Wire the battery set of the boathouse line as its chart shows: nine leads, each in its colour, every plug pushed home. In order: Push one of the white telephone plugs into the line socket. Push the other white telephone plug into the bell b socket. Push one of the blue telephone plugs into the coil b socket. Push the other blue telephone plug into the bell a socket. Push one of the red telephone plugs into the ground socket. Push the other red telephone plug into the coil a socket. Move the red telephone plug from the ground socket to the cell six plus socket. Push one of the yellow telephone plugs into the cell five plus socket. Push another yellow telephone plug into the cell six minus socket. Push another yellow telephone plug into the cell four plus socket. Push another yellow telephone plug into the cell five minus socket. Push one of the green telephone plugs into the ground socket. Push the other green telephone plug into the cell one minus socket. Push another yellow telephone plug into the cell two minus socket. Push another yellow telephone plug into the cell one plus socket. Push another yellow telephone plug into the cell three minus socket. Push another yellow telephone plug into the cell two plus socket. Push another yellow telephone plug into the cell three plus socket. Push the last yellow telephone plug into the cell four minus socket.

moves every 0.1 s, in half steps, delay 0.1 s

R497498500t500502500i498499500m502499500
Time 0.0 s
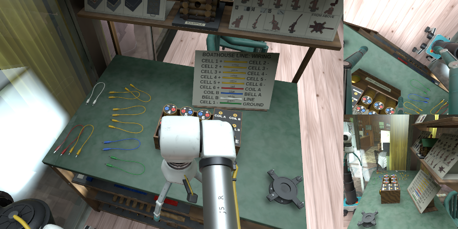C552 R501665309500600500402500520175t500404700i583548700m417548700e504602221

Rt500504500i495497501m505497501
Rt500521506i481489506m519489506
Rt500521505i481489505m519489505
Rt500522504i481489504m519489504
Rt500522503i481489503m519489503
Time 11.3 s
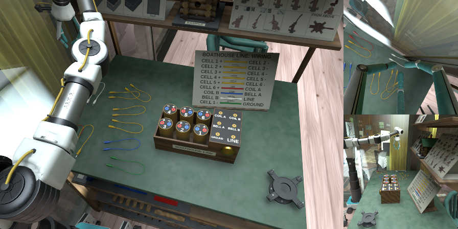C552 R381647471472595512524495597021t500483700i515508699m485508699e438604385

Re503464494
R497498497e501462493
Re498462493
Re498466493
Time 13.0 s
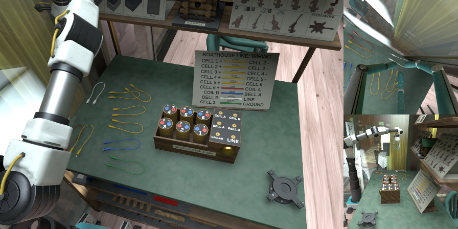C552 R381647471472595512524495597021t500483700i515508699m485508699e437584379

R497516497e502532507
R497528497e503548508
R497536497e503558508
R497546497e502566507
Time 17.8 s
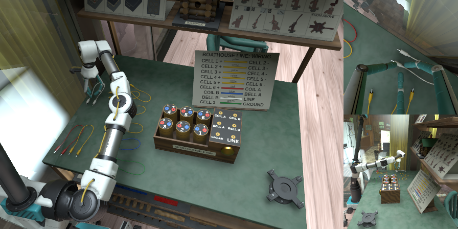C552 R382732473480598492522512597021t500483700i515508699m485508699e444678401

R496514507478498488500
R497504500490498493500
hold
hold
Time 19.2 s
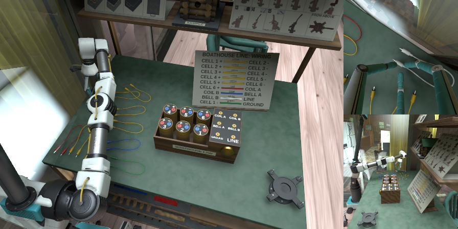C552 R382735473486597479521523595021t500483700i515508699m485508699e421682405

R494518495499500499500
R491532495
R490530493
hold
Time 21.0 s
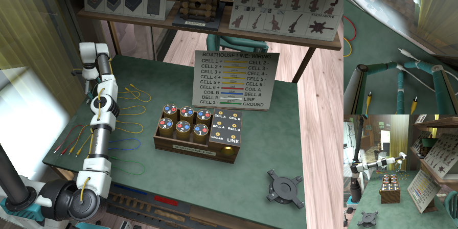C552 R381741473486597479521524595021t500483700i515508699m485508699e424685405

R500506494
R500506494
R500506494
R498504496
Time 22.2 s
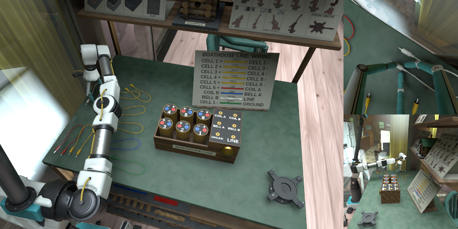C552 R382743472486597479521524595021t500483699i515508699m485508699e426686405

hold
hold
hold
hold
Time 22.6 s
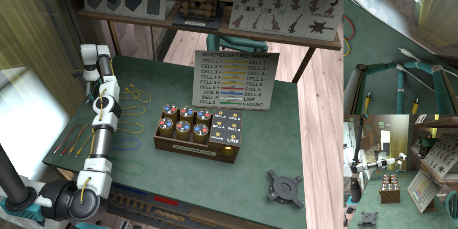C552 R382743473486597479521524595021t500483699i515508699m485508699e425686405

R495492490503498500500
R494488486
R494486486
hold
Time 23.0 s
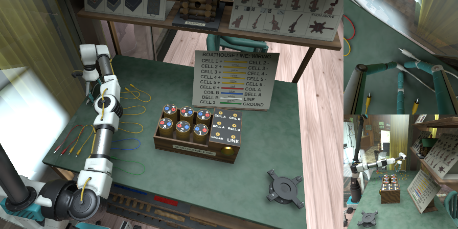C552 R381742472487597480521523595022t500482699i515508699m485508699e427685405

hold
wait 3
R499500499
hold
R499498499
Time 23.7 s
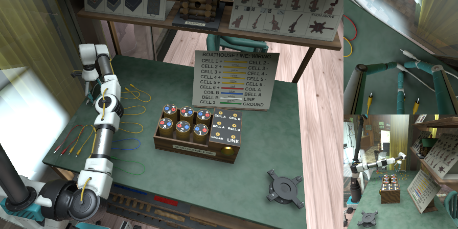C552 R381742471486597480521523595022t500482699i515508699m485508699e428685405

hold
hold
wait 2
R500506497
R501510496500502500500
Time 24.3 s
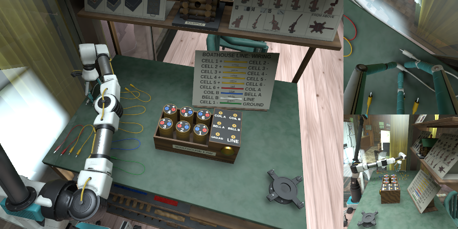C552 R381742472486597480521523595022t500482699i515508699m485508699e428685405

R501516496
R498516496
R497512494
R495506493
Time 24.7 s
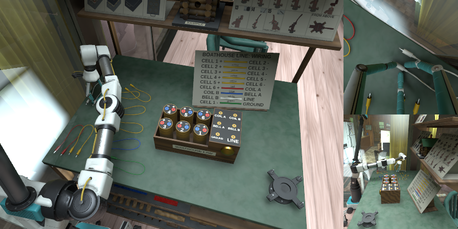C552 R382744471486597480521523595021t500482699i515508699m485508699e429686405

R497506492
R497506492
Rt500500501
hold
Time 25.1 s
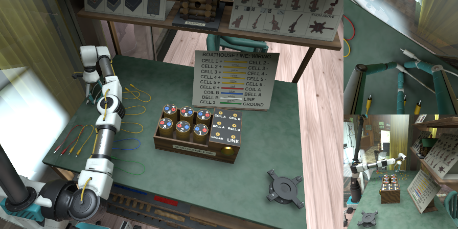C552 R381744471486597479521523595022t500482699i515508699m485508699e430686405

hold
hold
R497504497i496498501m504498501
hold
Ri495497500m505497500
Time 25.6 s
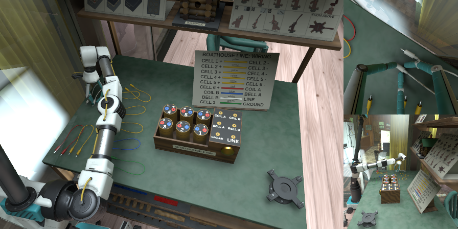C552 R381744470486597479521523595019t500483699i513507700m487507700e430686405

hold
hold
Ri496498499m503498499
Ri494497498m505498498
Ri493497498m506497498
Ri493497497m507497497
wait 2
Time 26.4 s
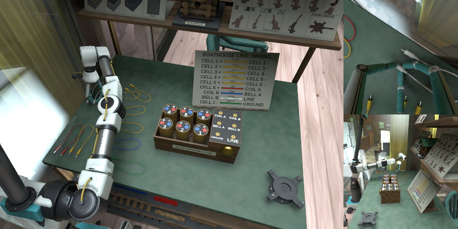C552 R381744470486597479521523595014t500483699i510506700m490505700e430686405

Rt500503500i499500500m501500500
Rt500505500i498500499m502500500
Ri497499499m503500500
Ri495498498m505499499
Rt500503500i494497498m506497498
Ri493496498m507496497
hold
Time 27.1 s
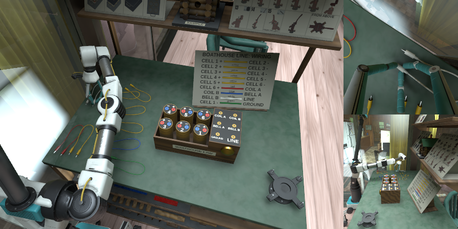C552 R381744470486597479521523595014t500485700i511506700m490507700e430686405

hold
hold
R495492493518500492500t500505498i494497498m506497498
R495478485535500486500t500509497i490494496m510494496
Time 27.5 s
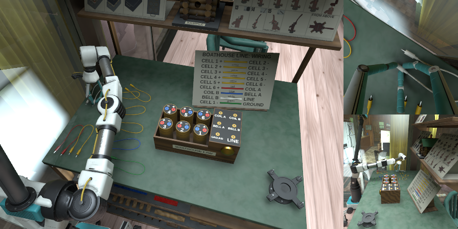C552 R381744470486597479521523595014t500484700i510506700m490506700e430686405

R493468478550502481500
R492468471557502479500t500507498i489494496
R489478468560502479500m511494496
R489490468561500480500
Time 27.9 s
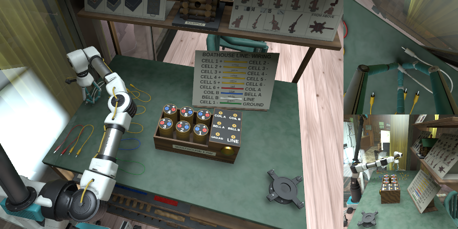C552 R381740469497600507523494597011t500487699i510505700m490506700e444677401

R487498469561500480500
R489502471561500480500i490495496m511495496
R489506476549502482500
R492510485
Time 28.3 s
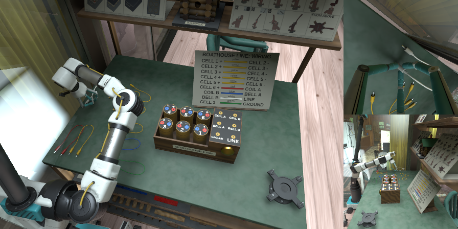C552 R380739467509591541521458588011t500487699i510505700m490506700e452667395

R494512489
R497510486
R495506479t500505499i489496496m511496496
R493504475
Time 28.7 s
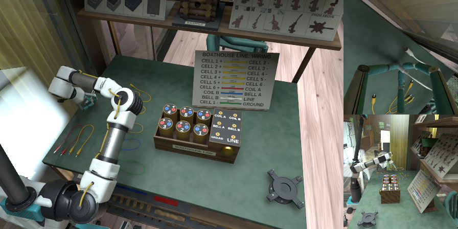C552 R380740465512586549520450584010t500489698i510506700m490506700e452664394

R493506475t500501500
R492504476
R493498480i489496496
R497490486i489497497
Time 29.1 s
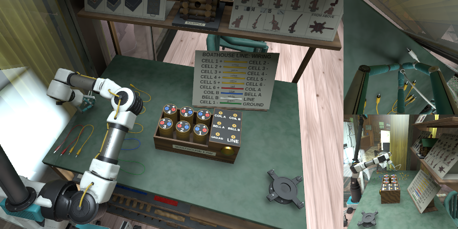C552 R379740461512586549520450584009t500489698i509505699m491506699e452664394

R497474494493500502500i489498496m511496496e498490496
R499458501483500504500
R499450507472500507500i489498496m512497496
R499456510465500509500
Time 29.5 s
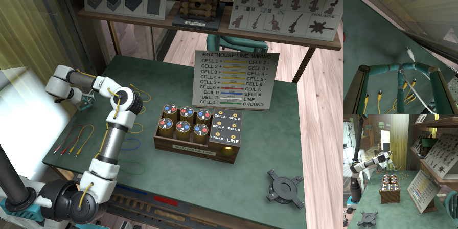C552 R379736460511589544521454587008t500489699i509505699m490505699e452662393

R499468510471498508500
hold
Rt500501500m512498496
hold
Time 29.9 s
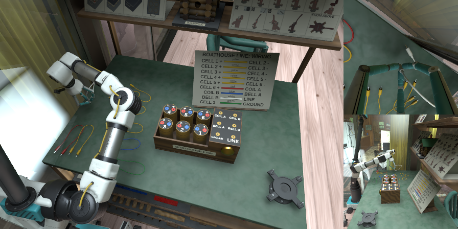C552 R379732461507595530522469593008t500489699i509505699m491505699e451663394

hold
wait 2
R500500500
R500500500501502499500
hold
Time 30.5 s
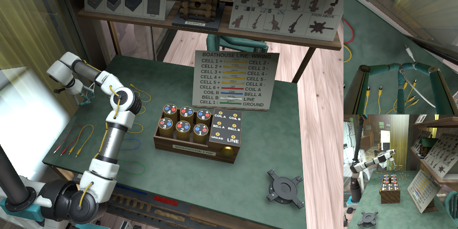C552 R379732461507595530521469593008t500489699i509505699m491506699e451664394

hold
hold
R500486500498498509500
R501474501495496517500
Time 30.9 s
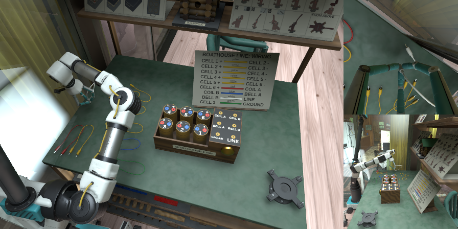C552 R379732461507595531522469592008t500489699i509505699m491506699e451663394

R504466501493496523500
R503468500493496523500
R501478499
R499486499498500509500
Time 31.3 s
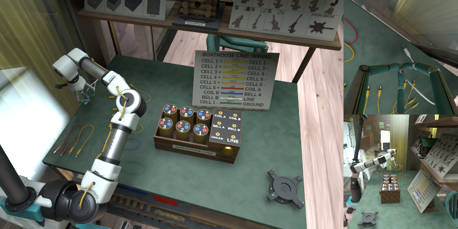C552 R379727461495596527523475594008t500489699i509505699m491506699e456665393

hold
hold
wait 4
R496498496
hold
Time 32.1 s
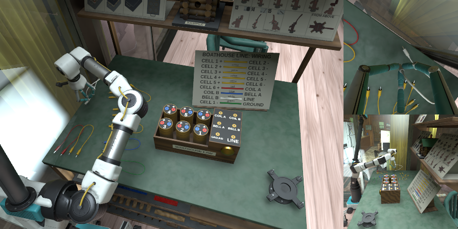C552 R379726461493596526524476594008t500489699i509505699m491506699e457666393

hold
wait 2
R499496499
R497488497e500502500
R497478497e497496497
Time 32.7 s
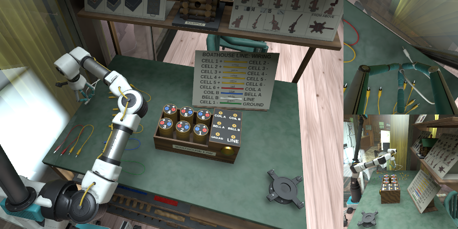C552 R379726461493596526524476594008t500489699i509505699m491506699e457666393

R497466494e495486493
R497454494501500499500e491474489
R498446496e489466485
R499438499503500500500e488460484
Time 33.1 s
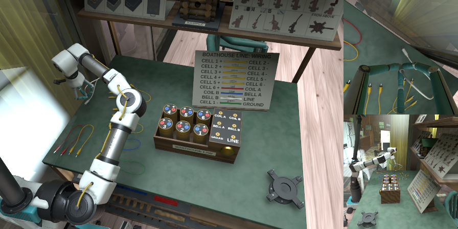C552 R379720461493596527524476594008t500489699i509505699m491506699e457663392

R497430497e486454482
R497426497e485450484
R499436499e485454487
R497446500e487458488
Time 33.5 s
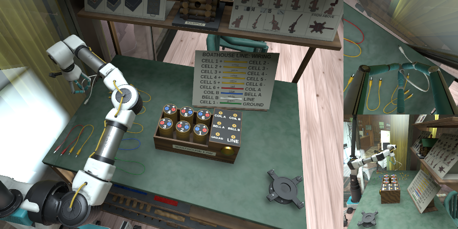C552 R379708461493596527524475594008t500489699i509505699m491506699e454655388

R497456500e488464489
R497450500e488458489
R497448497e488456489
R497444497e488454489
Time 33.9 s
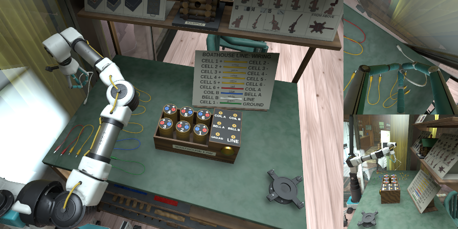C552 R379700461493596527524475594008t500489699i509505699m491506699e452648386

R499444499e488452489
R499444499e488450489
R499448499e490454491
R499456499e490460493
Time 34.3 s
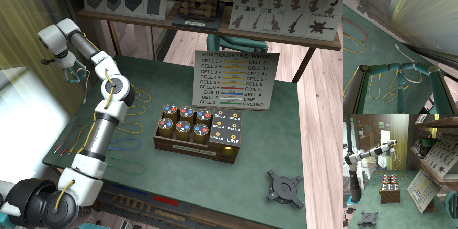C552 R379690461493596527524475594008t500489699i509505699m491506699e450639384

R497460500e491466495
R496460499e493466496
R497452497e490460496
R497452497e493458496
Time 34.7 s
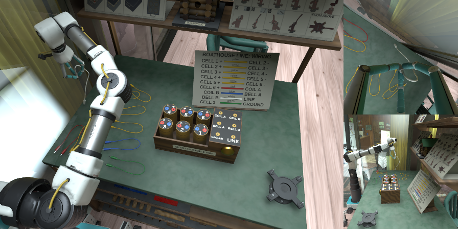C552 R379684461493596527524475594008t500489699i509505699m491506699e449632383

R499450499e490454496
R499452499499500499500e491456495
R499454499e493458496
R497450497e493456496
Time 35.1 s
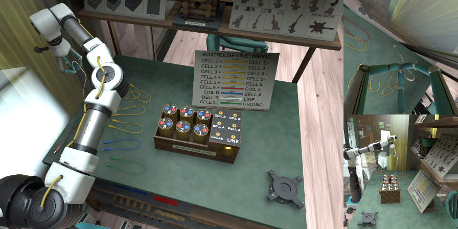C552 R379676461493596527524475594008t500489699i509505699m491506699e448625382

R497448500e494454497
R497444500e494452497
R497444500e496450496
R497444497e497450497
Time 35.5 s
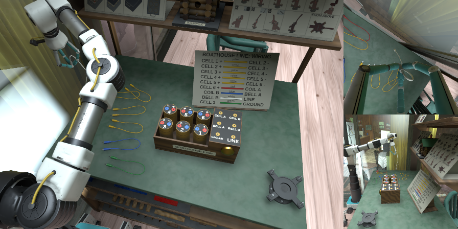C552 R379667461493596527524476594008t500489699i509505699m491506699e446617381

R497444497500500500500e497450497
R497446497e497452500
R497450500e497454500
R497458500e500458500
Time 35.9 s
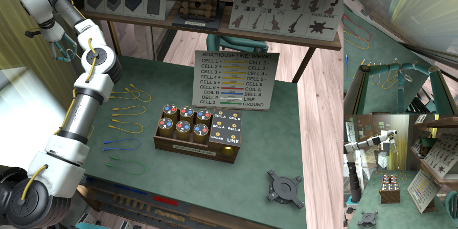C552 R379658461493596527524476594008t500489699i509505699m491506699e446608380

R497468497e501470501
R497478497e501482501
hold
hold
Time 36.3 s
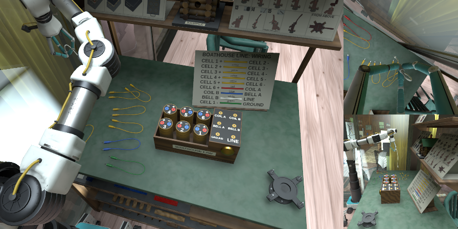C552 R379653461493596527524476594008t500489699i509505699m491506699e446602381

hold
hold
hold
hold
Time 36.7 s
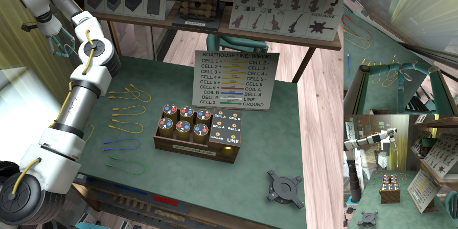C552 R379653461493596527524476594008t500489699i509505699m491506699e446601381

hold
hold
hold
hold
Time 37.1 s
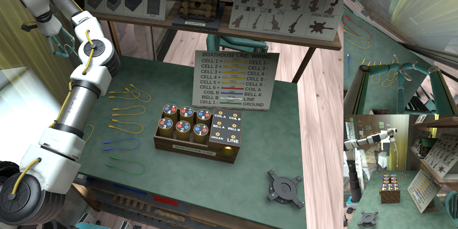C552 R379653461493596527524476594008t500489699i509505699m491506699e446601381

hold
hold
hold
hold
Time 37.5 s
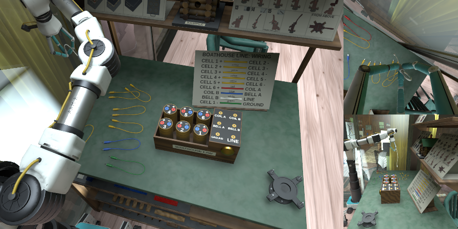C552 R379653461493596527524476594008t500489699i509505699m491506699e446601381

hold
hold
hold
hold
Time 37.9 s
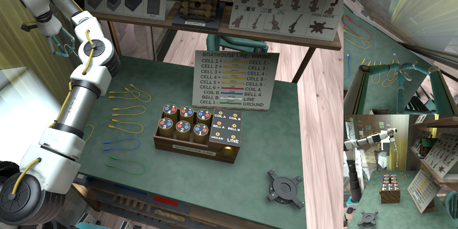C552 R379653461493596527524476594008t500489699i509505699m491506699e446601381

hold
hold
hold
hold
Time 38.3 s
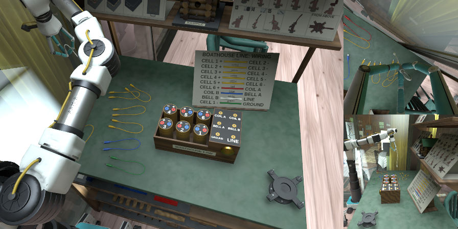C552 R379653461493596527524476594008t500489699i509505699m491506699e446601381

hold
R505496491499504501500
R516494482500510503500
R531490472500520503500
R544486461502528504500
